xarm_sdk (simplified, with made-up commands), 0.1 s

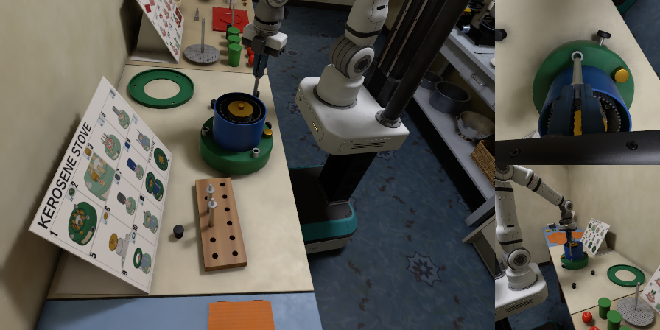R 399 78 237, 0 0 -100, -75 66 0, 6. Base. Camera 683 846 722, -25 -63 -73, -96 23 13
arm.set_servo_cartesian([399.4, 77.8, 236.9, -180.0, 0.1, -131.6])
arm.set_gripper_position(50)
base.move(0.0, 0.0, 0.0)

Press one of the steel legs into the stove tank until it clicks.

arm.set_servo_cartesian([399.4, 77.8, 222.7, -179.9, 0.2, -131.6])
arm.set_gripper_position(0)
